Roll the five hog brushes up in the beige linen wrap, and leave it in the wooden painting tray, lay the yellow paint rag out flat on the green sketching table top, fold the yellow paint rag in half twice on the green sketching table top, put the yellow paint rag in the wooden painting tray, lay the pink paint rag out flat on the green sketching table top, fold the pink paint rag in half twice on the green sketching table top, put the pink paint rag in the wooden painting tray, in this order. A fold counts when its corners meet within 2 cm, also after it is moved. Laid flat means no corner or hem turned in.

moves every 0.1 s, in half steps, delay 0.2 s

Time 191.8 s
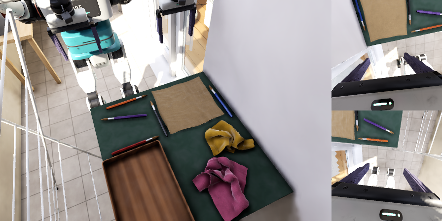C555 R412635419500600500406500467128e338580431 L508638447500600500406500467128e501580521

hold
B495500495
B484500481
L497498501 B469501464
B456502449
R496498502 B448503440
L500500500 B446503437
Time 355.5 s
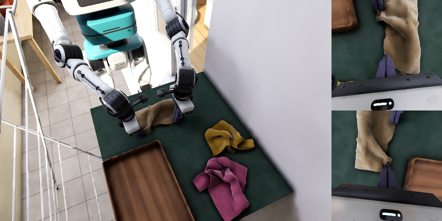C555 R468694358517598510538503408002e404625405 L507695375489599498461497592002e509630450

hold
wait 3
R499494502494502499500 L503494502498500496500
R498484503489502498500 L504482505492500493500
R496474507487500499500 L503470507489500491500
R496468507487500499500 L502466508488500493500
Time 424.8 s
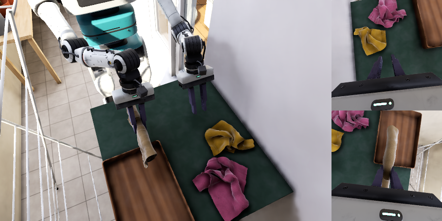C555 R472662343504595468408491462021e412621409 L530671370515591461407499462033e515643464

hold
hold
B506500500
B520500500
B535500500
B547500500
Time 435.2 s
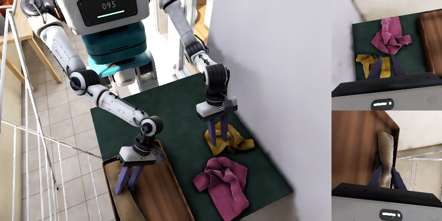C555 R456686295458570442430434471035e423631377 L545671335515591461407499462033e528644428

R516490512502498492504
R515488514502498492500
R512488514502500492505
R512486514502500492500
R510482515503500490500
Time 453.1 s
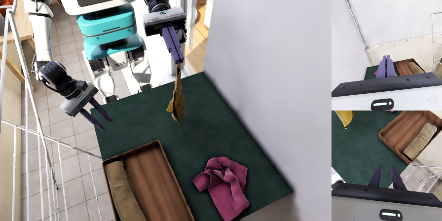C555 R437670355543588480449505414033e364651414 L507599364529526408405500470002e509645461

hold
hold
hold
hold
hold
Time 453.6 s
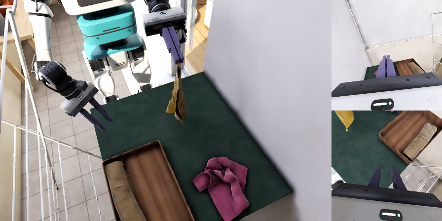C555 R437670355543588480449506414033e364651414 L507599364529526408405500470002e509645461

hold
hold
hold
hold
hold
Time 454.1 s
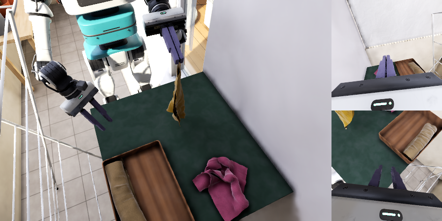C555 R437670355543588480449506414033e364651414 L507599364529526408405500470002e509645461

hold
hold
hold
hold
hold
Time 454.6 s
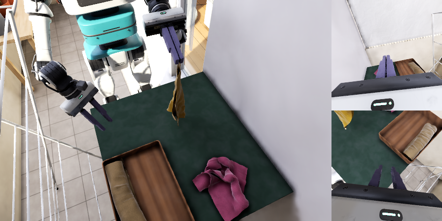C555 R437670355543588480449506414033e364651414 L507599364529526408404500470002e509645461

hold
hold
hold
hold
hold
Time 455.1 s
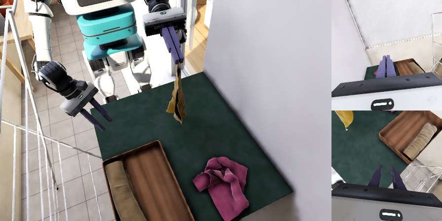C555 R437670355543588480449505414033e364651414 L507599364529526408404500470002e509645461

L522504522500496500500
L544510543503494499500
L560514556505494499500
L564516561505494499500
L559518561504494498500
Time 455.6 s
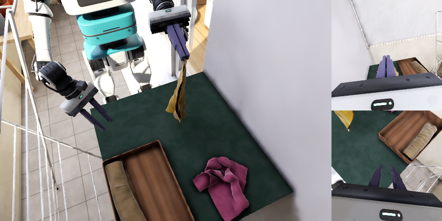C555 R437670355543588480449506414033e364651414 L514600370531527409405501468002e511646464

L555518556504492498500
L549520547505494499500
L542524539509496501500
L540528535508498502500
L534530532508498502500
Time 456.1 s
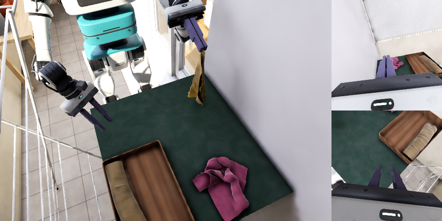C555 R437670355543588480449506414033e364651414 L529605385536531412407504463002e519650476

L526532527509496501500
L516536521509498501500
L499540513510500503500
L485544505512504507500
L470550499515504509500
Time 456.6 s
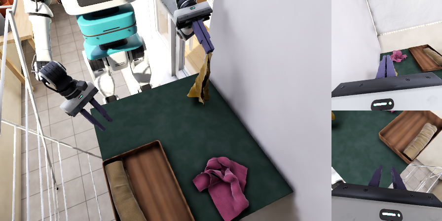C555 R437670355543588480449506414033e364651414 L536613392537537415408505462002e522653485

L463554496515504509500
L456556492514506508500
L451558489513506510500
L450558491514506511500
L450556491515506509500
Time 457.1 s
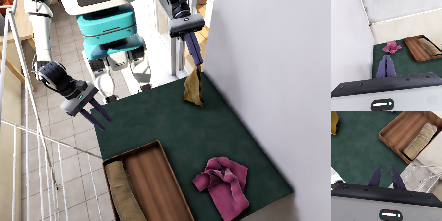C555 R437670355543588480449505414033e364651414 L526629392529551419406503467002e519656486

L448558490516506507500
L448558490518508508500
L445558491518508508500
L442558489518508508500
L440560488520508510500
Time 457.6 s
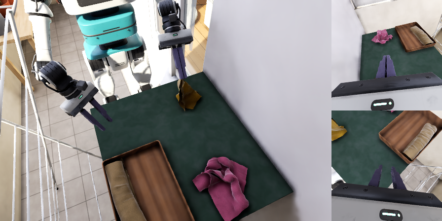C555 R437670355543588480449505414033e364651414 L512645389520566427404499473002e512659484

L440556488520508510500
L443554490518506508500
L446552489518506508500
L448548490516506507500
L452544490516506505500
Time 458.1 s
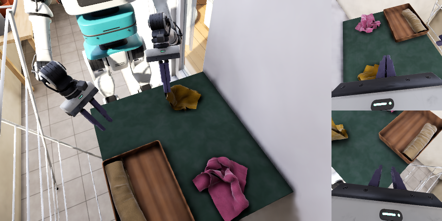C555 R437670355543588480449505414033e364651414 L497659386511578438402496478002e505660479

L454542491514506504500
L454540491514506504500
L456540492514504504500
L457538493514504504500
L458536492512504503500
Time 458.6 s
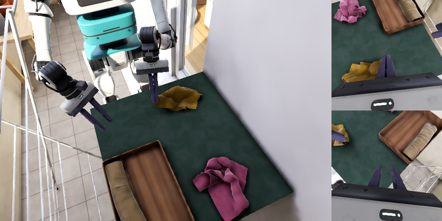C555 R437670355543588480449505414033e364651414 L483672383503587451402495483002e498659474

L458536492512506503500
L460534493514506504500
L462532494513504505500
L462530494510504503500
L463530492508504502500
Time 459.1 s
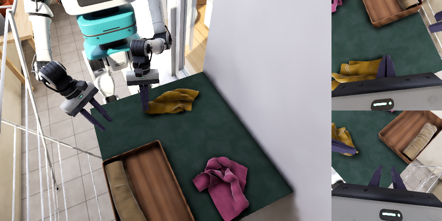C555 R437670355543588480449505414033e364651414 L473682382500593462401494486002e491658469

L464528490508504502500
L466526491507504500500
L469522493507504500500
L477518496506504501500
L487512499
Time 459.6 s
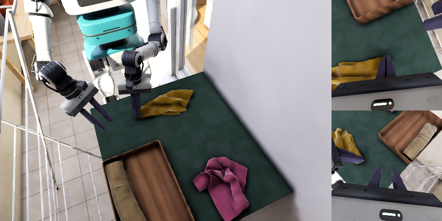C555 R437670355543588480449505414033e364651414 L462690379497596471401494490002e485656465

L496504500
hold
hold
hold
hold
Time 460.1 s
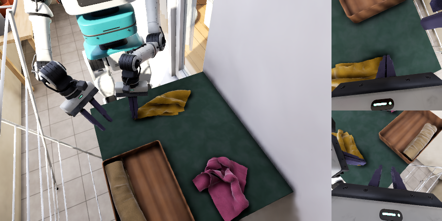C555 R437670355543588480449505414033e364651414 L459692379496596473401493491002e483655463

L500500500500500500510
L500500500500500500508
hold
hold
L500500500500500500508
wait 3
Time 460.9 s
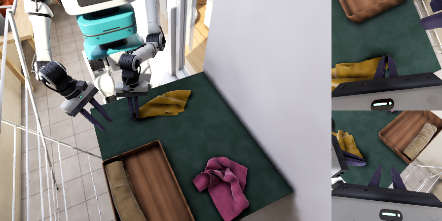C555 R437670355543588480449506414033e364651414 L459692379496596473401493491010e483655463

hold
hold
L500498500500500500503
L501490503
L500480504500500500503
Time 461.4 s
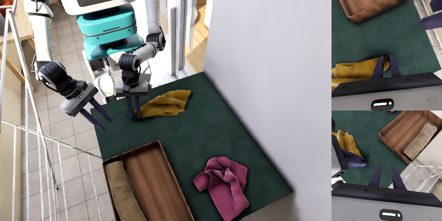C555 R437670355543588480449505414033e364651414 L459692379496596473401493491023e483655463

L500474504
L502472504501504498500
L510476506501514491500
L519480504499524486503
L527482505500528484500
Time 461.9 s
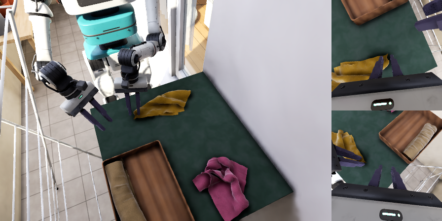C555 R437670355543588480449506414033e364651414 L459687380496596474401494492026e483654462

L535482507500528484500
L539482509500528484500
R502500501498496503500 L546484509501528482504
R506504506492488509500 L549486508501528482500
R510506511487480513500 L549488508500528484500
